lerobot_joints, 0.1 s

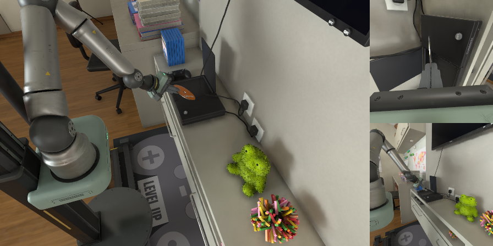R joints -86 45 -50 137 1 -30 -47, 463 262 163, 76 17 -63, -61 -15 -78, 0. Torso joints 485. Base. Camera 318 -506 854, 14 63 -76, 96 -27 -4
{"j1.pos": -86.0, "j2.pos": 44.5, "j3.pos": -50.3, "j4.pos": 137.2, "j5.pos": 1.4, "j6.pos": -30.4, "j7.pos": -46.9, "grip.pos": 0, "t1.pos": 485.5, "forward.pos": 0.0, "left.pos": 0.0, "turn_left.pos": 0.0}

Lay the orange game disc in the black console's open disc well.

{"j1.pos": -85.9, "j2.pos": 44.5, "j3.pos": -50.3, "j4.pos": 137.2, "j5.pos": 1.3, "j6.pos": -30.5, "j7.pos": -46.9, "grip.pos": 0, "t1.pos": 485.5, "forward.pos": -1.0, "left.pos": 50.9, "turn_left.pos": 0.1}
